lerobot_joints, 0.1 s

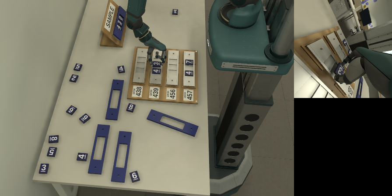R joints 25 81 90 52 147, 341 -125 827, -1 37 -93, -100 -1 0, 23, tips 15 20 124, 15 70 125, 7 44 64. Torso joints 868. Base. Camera 294 917 1989, 5 -58 -81, -100 -10 0
{"j1.pos": 25.0, "j2.pos": 80.6, "j3.pos": 89.8, "j4.pos": 51.7, "j5.pos": 146.9, "grip.pos": 24, "thumb_x.pos": 14.9, "thumb_y.pos": 19.6, "thumb_z.pos": 124.3, "index_x.pos": 14.8, "index_y.pos": 70.0, "index_z.pos": 125.3, "middle_x.pos": 6.7, "middle_y.pos": 44.5, "middle_z.pos": 63.7, "t1.pos": 868.1, "forward.pos": 0.0, "left.pos": 0.0, "turn_left.pos": 0.0}

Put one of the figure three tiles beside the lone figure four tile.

{"j1.pos": 25.4, "j2.pos": 81.3, "j3.pos": 89.0, "j4.pos": 51.9, "j5.pos": 146.5, "grip.pos": 8, "thumb_x.pos": 15.3, "thumb_y.pos": 27.0, "thumb_z.pos": 123.4, "index_x.pos": 15.8, "index_y.pos": 63.0, "index_z.pos": 124.5, "middle_x.pos": 6.7, "middle_y.pos": 44.5, "middle_z.pos": 63.6, "t1.pos": 868.1, "forward.pos": 0.0, "left.pos": 0.0, "turn_left.pos": 0.0}
